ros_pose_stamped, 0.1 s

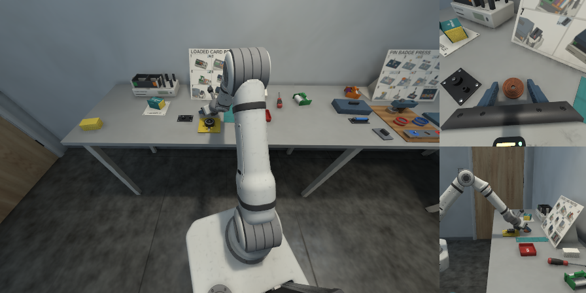R 749 -13 21, 74 27 -62, 36 -93 2, 62. Base. Camera -2 127 567, 62 -19 -76, -30 -95 0
pose: {position: {x: 0.7491, y: -0.0129, z: 0.0205}, orientation: {x: -0.883, y: -0.167, z: -0.432, w: 0.072}}
gripper: {position: 0.0623}
base: {forward: 0.0000, left: 0.0000, turn_left: 0.000}

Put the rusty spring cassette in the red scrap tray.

pose: {position: {x: 0.7492, y: -0.0129, z: 0.0202}, orientation: {x: -0.883, y: -0.167, z: -0.432, w: 0.072}}
gripper: {position: 0.0223}
base: {forward: 0.0002, left: 0.0000, turn_left: 0.000}
